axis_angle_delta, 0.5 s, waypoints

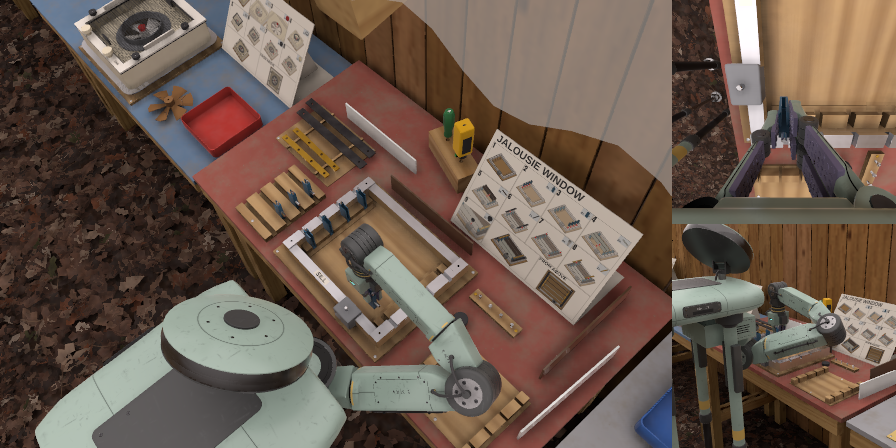R 471 90 114, 0 1 -100, 100 0 0, 11. Base. Camera 117 -482 1520, 25 47 -85, 77 -63 -12

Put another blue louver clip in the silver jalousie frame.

position: 0.4 -3.9 -1.5; rotation: -0.98 0.20 0.03 0.4; gripper: 0.0
base: 0.0 0.0 0.0
